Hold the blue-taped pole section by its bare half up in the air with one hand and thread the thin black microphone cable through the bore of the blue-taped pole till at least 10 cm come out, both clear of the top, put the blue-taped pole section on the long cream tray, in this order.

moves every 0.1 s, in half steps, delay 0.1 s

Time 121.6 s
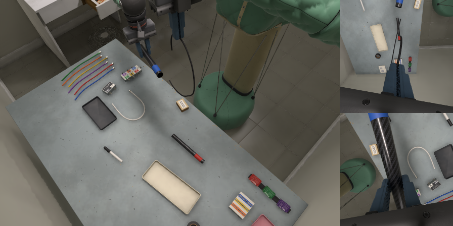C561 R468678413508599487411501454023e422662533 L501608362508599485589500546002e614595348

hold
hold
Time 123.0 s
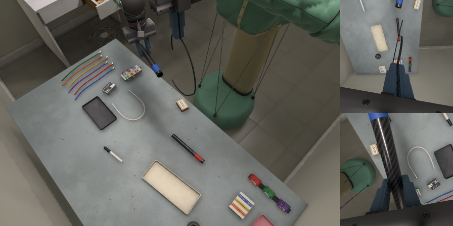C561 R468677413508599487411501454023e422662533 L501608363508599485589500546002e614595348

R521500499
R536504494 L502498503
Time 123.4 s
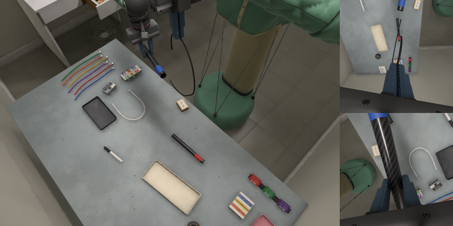C561 R474678411508599487411501454023e423663528 L501608362508599485589500546002e614595348

R530498469 L500496504
R522496467 Le488498503
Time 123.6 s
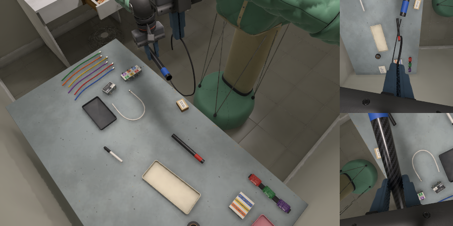C561 R478679408508599487411501454023e425662524 L501608362508599485589500546002e614595348

R519496467 L499496506503500501500e491490505
R517496471 L500494507514500508500e508486505
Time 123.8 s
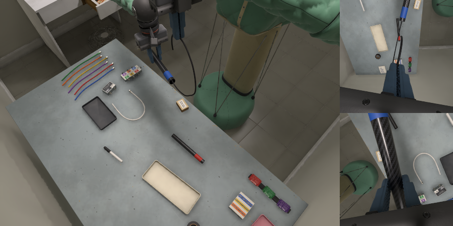C561 R480679404508599487411501454023e426662520 L501608362508599485589500546002e615593348

R514496477 L501494506526500515500e524490501
R514498477501500502500 L502492503532500518500e522510494
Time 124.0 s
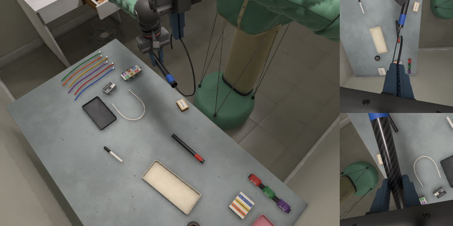C561 R482679401508599487411501454023e427662517 L501608363504600492589500546002e619591349

R514500477 L502492503534500517500e512530485
R514502477496500498500 L499496503532500518500e508538483
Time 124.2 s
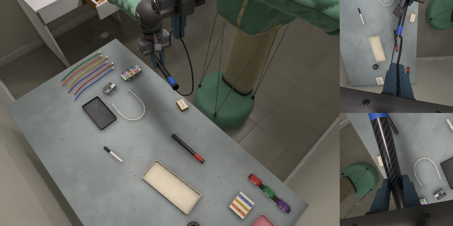C561 R483679398507599488411501454023e428661513 L501607363497600505589500546002e623594347

R513504475490500495500 L498496504532500518500
R511506479486500492500 L499492506534500517500
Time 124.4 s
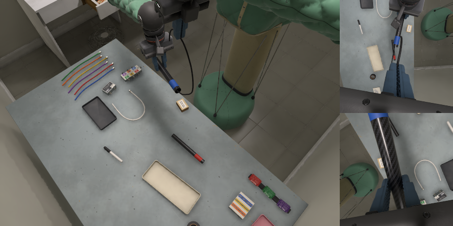C561 R485680395509599486411501454023e429663512 L501608362491598517589500546002e625598345

R511506479480500491500 L500492507534500517500
R512512478477502489500 L501492506531500516500
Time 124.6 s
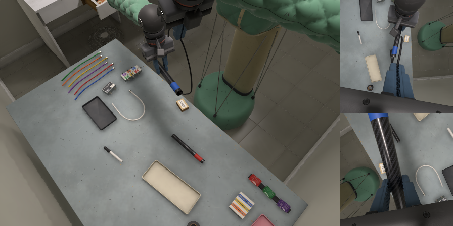C561 R486681392512597480411501454023e429666513 L501607362485594530589500546002e628602344

R516520476475500487500 L500492504528500515500
R516534476473500486500 L501494502526500515500
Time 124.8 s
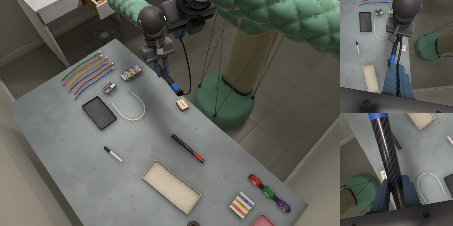C561 R487683389516594471411501454023e429671514 L501607363479589540589500546002e630607342

R516544473469500484500 L501496502525500513500
R517546471466500483500 L500496504523500511500
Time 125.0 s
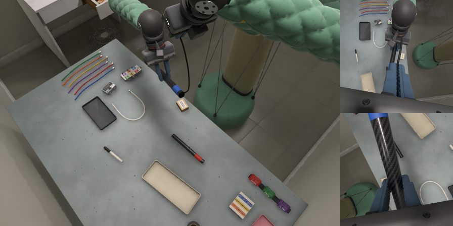C561 R489687386521590462411501454023e430680518 L501606362474584549589501546003e632610341

R517546471466500483500 L500496504523500511500
R518542468466500483500 L500494504523500511500
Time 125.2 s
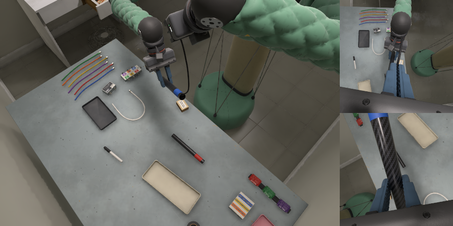C561 R491693382527583451411501454023e432689521 L501606362471578556589500546003e634614340

R518542465466500483500 L502494503523500511500
R520540464466500483500 L501494502522500512500
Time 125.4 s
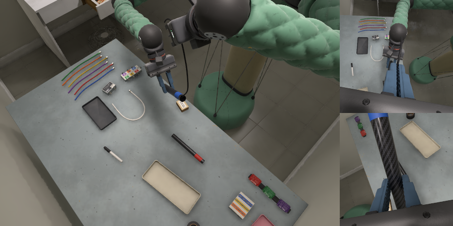C561 R493698378532574441411501454023e434698523 L501606362468571563589500546003e635618339

R521536461466500483500 L501496502522500512500
R521534461465500482500 L502496503523500511500
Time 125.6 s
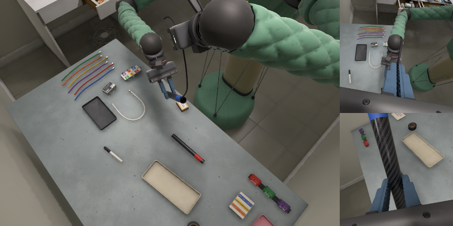C561 R495702373536564432412501453023e438707525 L501606362465564568589500546003e637621338

R522530463466500483500 L502494503523500511500
R523524465466502483500 L499494503525500513500
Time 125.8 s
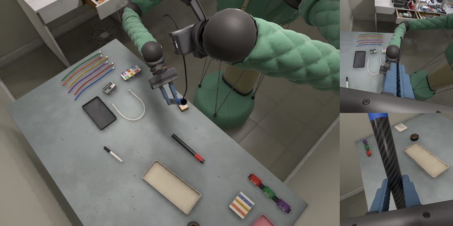C561 R497706369540552425412501453023e443716526 L501606362462556574589500546003e638625338

R520520464466502483500 L499496503523500511500
R520520464466500483500 L502496503523500511500e493556493
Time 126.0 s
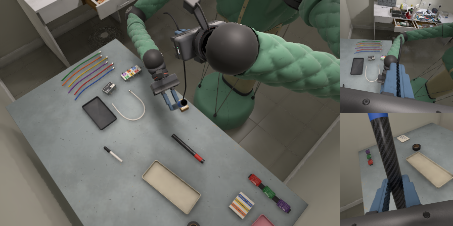C561 R500709364543540419411500453023e448725527 L501605362459547578589500546003e639629337

R520514464466500483500 L502494503522500512500e486568492
R524512462468500482500 L501496502523500511500e480570494
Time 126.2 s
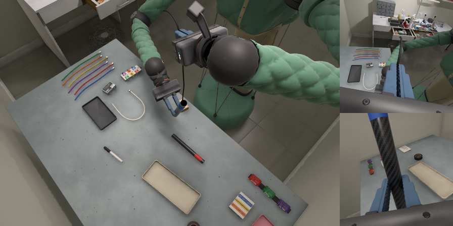C561 R502711360545527415412500453023e454731526 L501605362457538582589500546003e639636337

R524512462468500482500 L500496500523500511500e478570495
R519504467469500484500e541530482 L501496502522500512500e482566497
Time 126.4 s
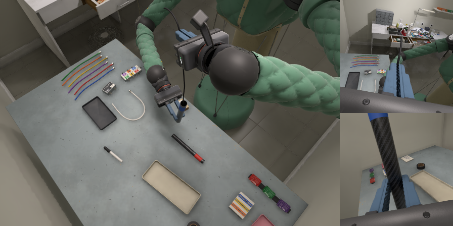C561 R505713355547513413412500453023e460739524 L501605361456529585589500546003e639643336

R517500471473500486500e584558469 L500496504519500512500e483560499
R511500479480502491500e600572469 L501496506514500508500e479550501
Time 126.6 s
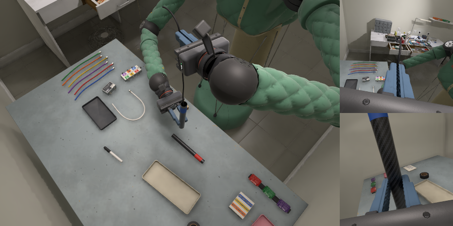C561 R506713351547501412412500453023e467743522 L501605361455520587589500546003e638649336

R513502490486502492500e574550475 L503496505509502504500
R503494498e534520483
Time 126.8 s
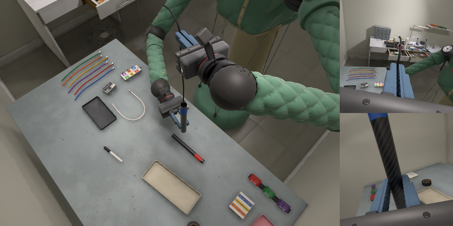C561 R508714349546493412411500453023e474748520 L502605361454515588589500546003e638652336

Re518508487
L497496507
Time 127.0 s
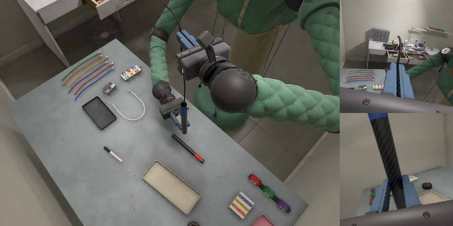C561 R508714349546491412411500454023e475749520 L502605361455514588589500546003e638652336

hold
hold
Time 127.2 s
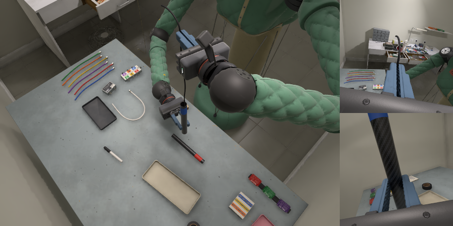C561 R508714349546491412411500454023e475749520 L501605361455514588589500546003e637652336

hold
R502494503 L502502503e484522501
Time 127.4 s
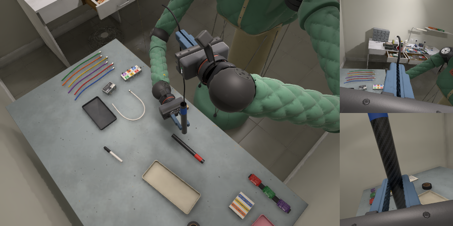C561 R508714349546491412411500454023e475749520 L502605361455514588589500546003e638652336

R500490504 L502508503e479532501
R499486503 L499520503e485540502
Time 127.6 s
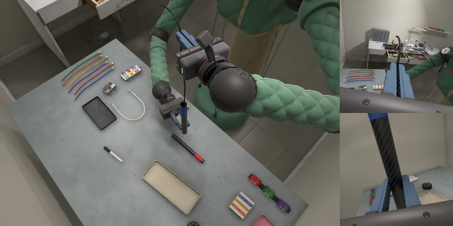C561 R508714349546491412411500454023e475749520 L502606361455514588589500546003e637655336

R499480503 L500528500e486548504
R500476504 L502538499e483560506
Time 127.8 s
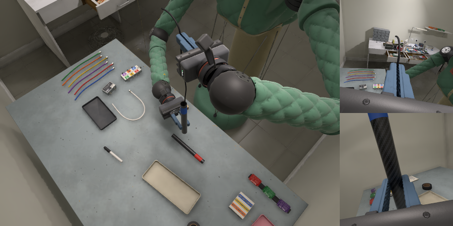C561 R508713349546491412411500454023e474748520 L502609361455514588589500546003e636660336

R500472507 L504546500e485558507
R500472507 L504550500e486562508
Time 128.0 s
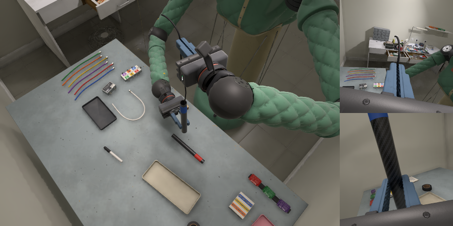C561 R508710349546491412411500454023e472746520 L502613360455514588589500546003e636666337

R501472506 L504550500e485562509
R500472504 L502550499e486560511
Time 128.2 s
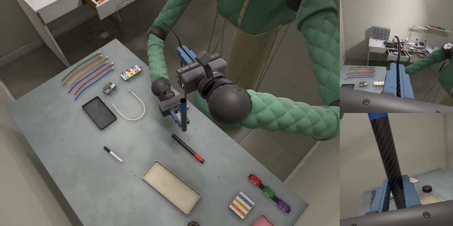C561 R508708349546491412411500454023e470745520 L502619360455514588589500546003e636672338

R499472506 L502548499
R500472507 L503550498
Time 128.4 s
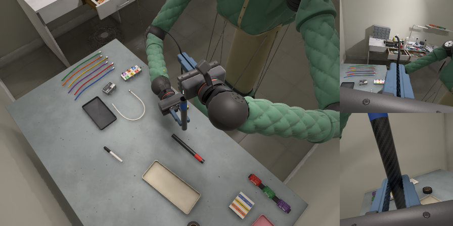C561 R508705349546491412411500454023e469743519 L503625359455514588589500546003e636677339

R500472507 L504548500
R499470506 L504550500
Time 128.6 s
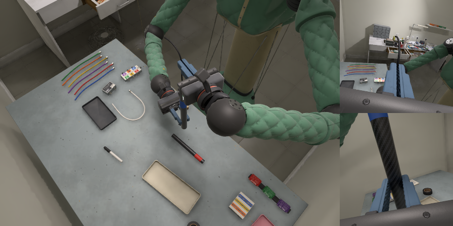C561 R507702350546491412411500454023e467742519 L503631358455514588589500546002e638680340

R500472504 L503548498
R500472504 L503550498e504522507
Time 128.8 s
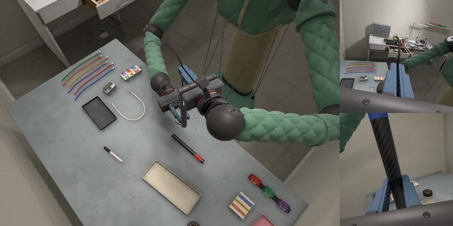C561 R507700350546491412411500454023e465740519 L503637358455514588589500546002e639682341

R499472506 L502548499e506520506
R500472507 L502542499e499520506
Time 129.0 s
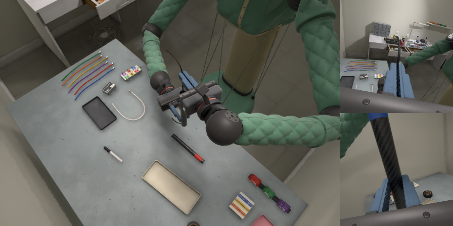C561 R507697350546491412411500454023e464738519 L504643357455514588589500546002e641684341

R501478506 L503534501e496518505
R500484504 L501520502
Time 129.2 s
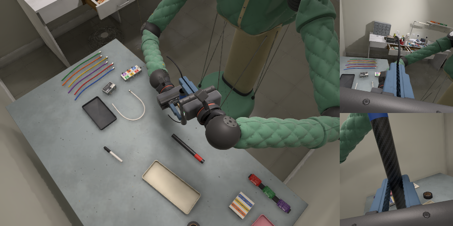C561 R507695350546491412411500454023e463737518 L504648357455514588589500546002e642685342

R500490504 L501512502
hold
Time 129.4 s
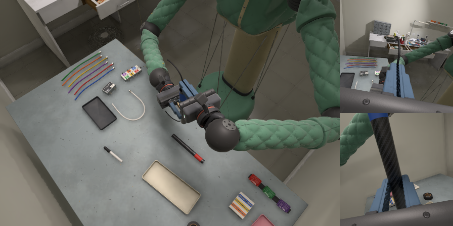C561 R507694351546491412411500454023e462737518 L504650357455514588589500546002e643686342

L502498503
hold
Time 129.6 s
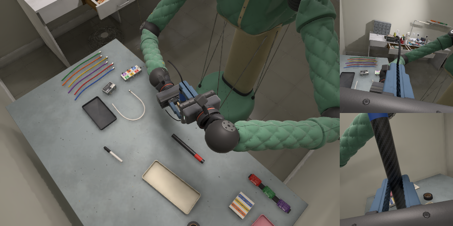C561 R507693351546491412411500454023e462737518 L504651357455514588589500546002e643686342

hold
hold
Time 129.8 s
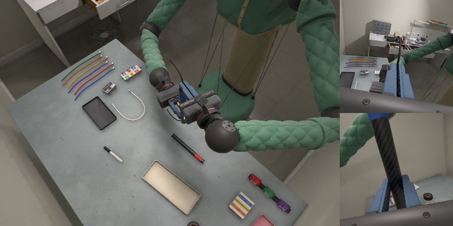C561 R507693351546491412411500454023e462737518 L504651357455514588589500546002e643686342

hold
hold
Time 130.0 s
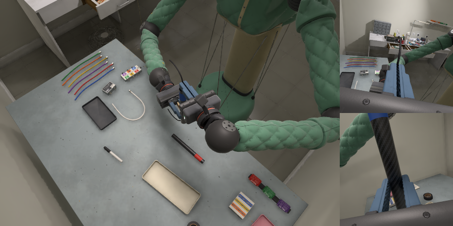C561 R507693351546491412411500454023e462737518 L504651357455514588589500546002e643686342

hold
hold
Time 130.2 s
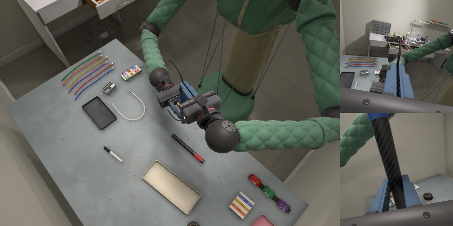C561 R507693351546491412411500454023e462737518 L504651357455514588589500546002e643686342

hold
hold
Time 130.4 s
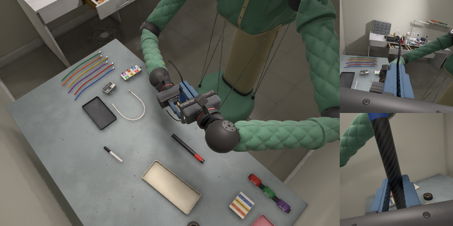C561 R507693351546491412411500454023e462737518 L504651357455514588589500546002e643686342

hold
hold
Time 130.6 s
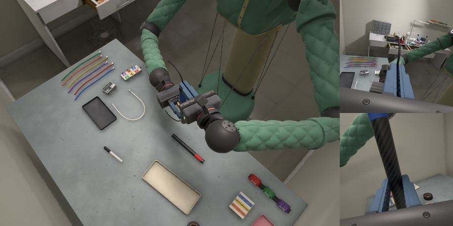C561 R507693351546491412411500454023e462737518 L504651357455514588589500546002e643686342

R499496510504500502500 L499496503501500502500
R496496517510500505500 L499496503504500502500
